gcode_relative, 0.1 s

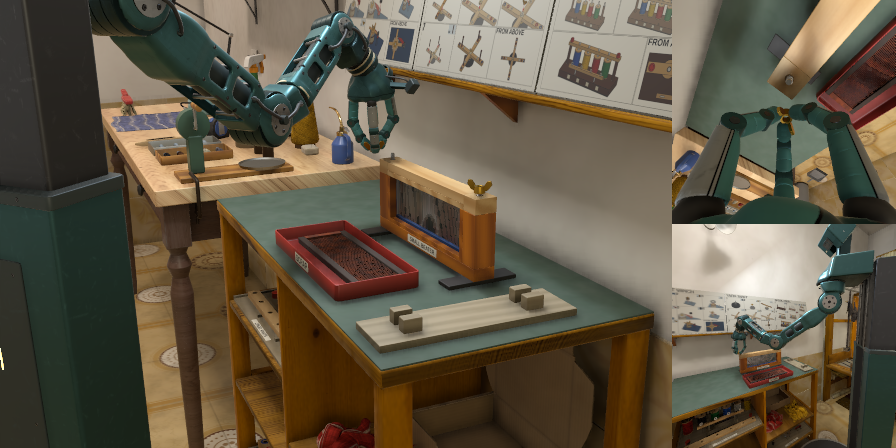R 676 -67 178, 12 0 -99, -84 54 -11, 11, tips 0 -12 152, 14 8 152, -12 7 152. Base. Camera -702 -752 481, 83 47 -29, 48 -87 -3

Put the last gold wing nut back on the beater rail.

G91 G1 X-1.5 Y-10.1 Z6.2 A0.0 B1.9 C-0.9 S0.0
M100 (middle) 1.3 1.2 -0.3
